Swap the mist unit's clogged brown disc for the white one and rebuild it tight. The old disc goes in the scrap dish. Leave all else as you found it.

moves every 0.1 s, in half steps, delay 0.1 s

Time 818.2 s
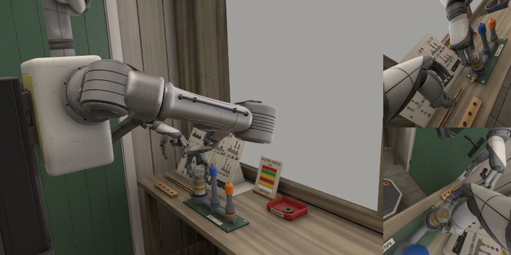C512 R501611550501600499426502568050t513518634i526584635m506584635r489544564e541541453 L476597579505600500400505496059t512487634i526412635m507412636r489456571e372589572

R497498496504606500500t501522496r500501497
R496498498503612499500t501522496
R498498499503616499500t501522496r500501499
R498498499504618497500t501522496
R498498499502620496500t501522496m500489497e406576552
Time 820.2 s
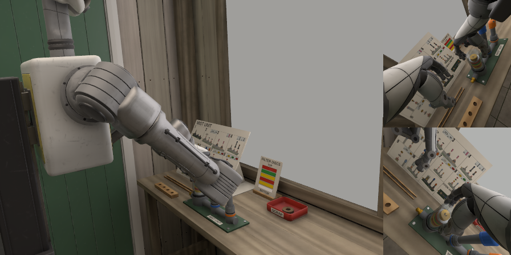C512 R500611550501600499565500576061t512512634i526589635m507589635r489544566e517578450 L476597579505600500400505496059t512487634i526412635m507412636r489456571e372589572

R499496497501382503500
R499496497503384504500
R502494496502392505500
R504494497500398504500
R504494497501404503500
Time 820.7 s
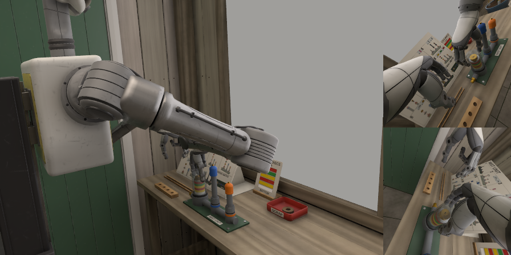C512 R500611550502600499465501594060t512512634i525589635m507589635r489543571e539553445 L476597579505600500400505496059t512487634i526412635m507412636r489456571e372589572

R503494499501406503500e498438567
R498494499498402504500
R496494498498392504500
R496494498499384502500
R495496497497382501500
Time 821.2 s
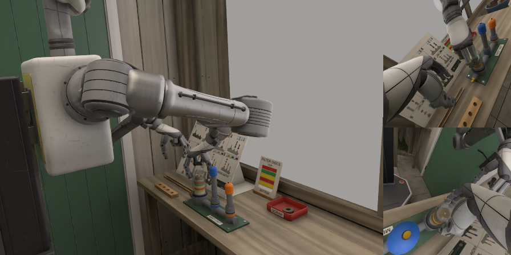C512 R501611550501600501404501529060t512512634i525589635m507589635r489543571e537538462 L476597579505600500400505496059t512487634i526412635m507412636r489456571e372589572

R495496497496382500500
R495496497496380498500e411480611
R496496498496398498500t500503500i500497500m500497500
R499496497496444498500t501505500i500495500m500495500
R498496495498482499500m500495500
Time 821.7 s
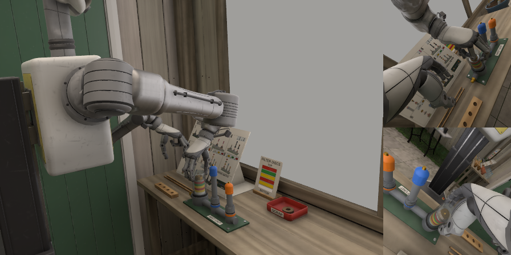C512 R500611550499600501427500432059t512513634i525588635m507589635r489543571e519535487 L476597579505600500400505496059t512487634i526412635m507412636r489456571e372589572

Rt501504500i501500500m500498500
Ri500499500
Rt501514498i500494499m500494498r500500498
R499498497t502524496i499488499m500488497r500500497
Rt502528494i499487498m499486496r500500497
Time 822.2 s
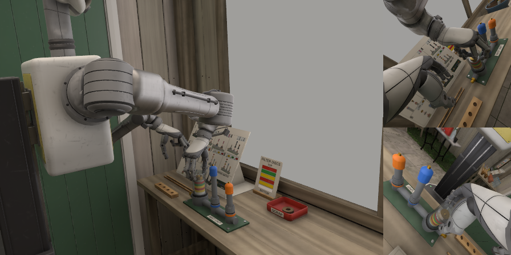C512 R500610550500600500432500426053t513516634i526585635m507586635r489543571e517535489 L476597579505600500400505496059t512487634i526412635m507412636r489456571e372589572

Rt502528494i499486498m499485496r500500497
Rt502528494i498486498r500500497
R500498496500504500500t502528494r500500497
R500498496500540500500t502528494r500501497
R500498496501586498500t502528494i499486498r500501497e555510444
